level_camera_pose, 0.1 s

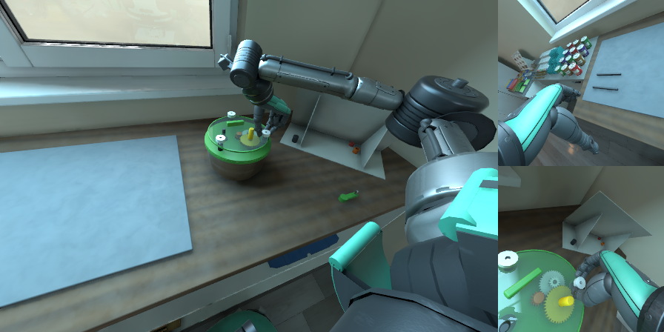R 83 294 455, 2 100 2, 78 -3 62, 20, tips 16 27 124, 23 60 124, 7 65 126, -10 40 60, -22 40 54. L -524 237 -79, 0 100 0, 90 0 -43, 96, tips 15 12 123, 21 -106 124, 4 -106 125, -13 -107 122, -28 -104 102. Base. Head -35 35. Camera 450, 8 70 71, 99 -12 0
R521573364502600502578497562020t500500500i500500500m500500500r500500500l500500500 L369559230500600500590500457096t500500500i500500500m500500500r500500500l500500500 B500500500 E500500

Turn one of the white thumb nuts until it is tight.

R521574364502600502578497562026t500496500i500504500m500503499
